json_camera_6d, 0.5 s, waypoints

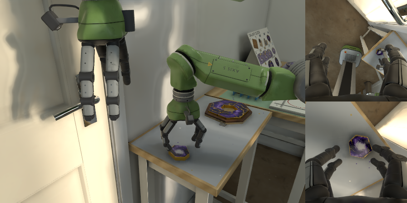R 92 127 673, 3 91 41, -99 8 -9, 71, tips 19 -44 146, 18 44 146, -18 44 147, -18 -44 147. L -74 -16 382, 3 91 41, 2 -41 91, 126, tips 18 74 147, 18 -74 147, -18 -74 147, -18 74 147. Base. Camera 432, -2 -91 -41
{"right": {"position": [0.092, 0.127, 0.673], "rotation": [0.116, 0.407, -0.906, -0.993, 0.076, -0.093], "gripper": 0.071, "thumb": [0.019, -0.044, 0.146], "index": [0.018, 0.044, 0.146], "middle": [-0.018, 0.044, 0.147], "ring": [-0.018, -0.044, 0.147]}, "left": {"position": [-0.074, -0.016, 0.382], "rotation": [-0.999, 0.019, 0.028, 0.018, -0.413, 0.911], "gripper": 0.126, "thumb": [0.018, 0.074, 0.147], "index": [0.018, -0.074, 0.147], "middle": [-0.018, -0.074, 0.147], "ring": [-0.018, 0.074, 0.147]}, "base": [0.000, 0.000, 0.000]}

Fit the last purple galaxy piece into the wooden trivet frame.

{"right": {"position": [0.085, 0.131, 0.666], "rotation": [0.092, 0.406, -0.909, -0.995, 0.061, -0.074], "gripper": 0.072, "thumb": [0.019, -0.044, 0.146], "index": [0.018, 0.044, 0.146], "middle": [-0.018, 0.044, 0.147], "ring": [-0.018, -0.044, 0.147]}, "left": {"position": [-0.073, -0.016, 0.382], "rotation": [-0.999, 0.019, 0.028, 0.018, -0.413, 0.911], "gripper": 0.126, "thumb": [0.018, 0.074, 0.147], "index": [0.018, -0.074, 0.147], "middle": [-0.018, -0.074, 0.147], "ring": [-0.018, 0.074, 0.147]}, "base": [0.000, 0.000, 0.000]}
